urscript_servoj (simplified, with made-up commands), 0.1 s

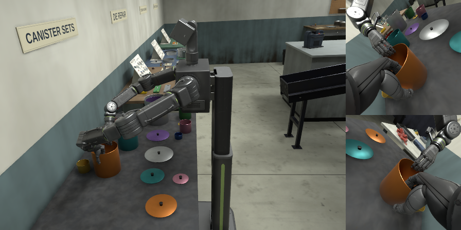R joints 71 16 -96 63 111 -47 -58, 545 22 144, 0 1 -100, 0 100 1, 44, tips 13 13 105, 18 70 105, 4 68 106, -10 69 102, -23 72 91. L joints 73 43 -99 67 128 -56 -86, 545 215 144, 0 0 -100, 0 100 0, 43, tips 13 -13 104, 18 -70 106, 3 -68 106, -10 -69 102, -23 -71 91. Torso joints 838. Base. Camera 14 1325 908, 11 -90 -41, -99 -9 -5
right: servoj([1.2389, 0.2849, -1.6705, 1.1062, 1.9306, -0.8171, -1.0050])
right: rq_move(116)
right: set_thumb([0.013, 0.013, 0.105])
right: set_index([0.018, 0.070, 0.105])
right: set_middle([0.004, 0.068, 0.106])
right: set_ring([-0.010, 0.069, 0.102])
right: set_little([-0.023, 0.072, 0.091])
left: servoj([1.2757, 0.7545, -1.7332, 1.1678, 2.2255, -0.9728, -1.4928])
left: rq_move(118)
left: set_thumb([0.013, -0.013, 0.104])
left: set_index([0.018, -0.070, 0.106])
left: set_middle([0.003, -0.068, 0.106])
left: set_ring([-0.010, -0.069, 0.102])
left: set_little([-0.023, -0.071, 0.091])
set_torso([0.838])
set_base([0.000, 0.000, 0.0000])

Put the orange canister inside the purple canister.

right: servoj([1.2391, 0.2921, -1.6720, 1.1094, 1.9279, -0.8155, -1.0018])
right: rq_move(166)
right: set_thumb([0.013, 0.013, 0.104])
right: set_index([0.018, 0.061, 0.105])
right: set_middle([0.004, 0.063, 0.105])
right: set_ring([-0.010, 0.063, 0.102])
right: set_little([-0.023, 0.064, 0.092])
left: servoj([1.2754, 0.7593, -1.7332, 1.1670, 2.2241, -0.9711, -1.4924])
left: rq_move(165)
left: set_index([0.017, -0.061, 0.104])
left: set_middle([0.004, -0.063, 0.105])
left: set_ring([-0.010, -0.064, 0.101])
left: set_little([-0.024, -0.065, 0.092])
set_base([0.000, 0.000, 0.0002])
